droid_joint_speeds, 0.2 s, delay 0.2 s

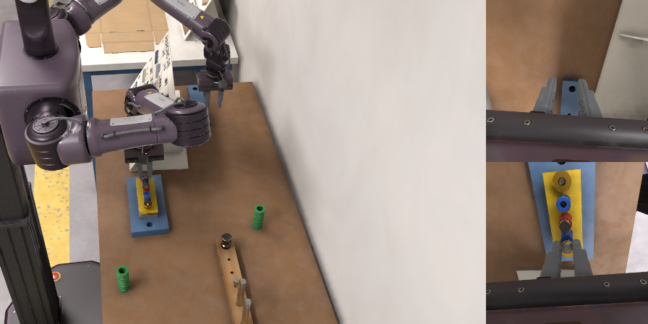R joints 98 5 -114 119 -66 -5 111, 285 13 122, 1 0 -100, -100 -1 -1, 15. L joints 105 42 -125 86 -66 13 43, 536 283 151, 0 0 -100, -100 0 0, 29. Torso joints 853. Base. Camera 224 -1217 1401, 20 68 -70, 98 -20 8

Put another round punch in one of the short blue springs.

[-0.02, -0.01, -0.02, -0.02, 0.01, -0.02, -0.01, 1.00, 0.00, 0.00, 0.00, 0.00, 0.00, 0.00, 0.00, 0.74, 0.000, 0.000, 0.000, 0.00]
